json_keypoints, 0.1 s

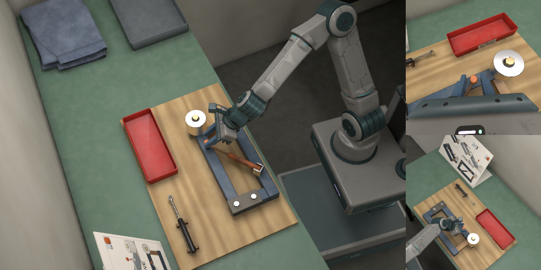R 575 -78 110, 62 -13 -78, -20 -98 0, 32. Camera 720 734 1475, -8 -52 -85, -96 26 -7
{"arm": {"points": [501.3, -62.8, 203.3, 580.7, -52.3, 110.2, 570.1, -103.4, 110.1]}}

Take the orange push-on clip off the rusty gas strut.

{"arm": {"points": [502.4, -63.0, 190.8, 581.9, -52.6, 97.8, 571.3, -103.7, 97.6]}}
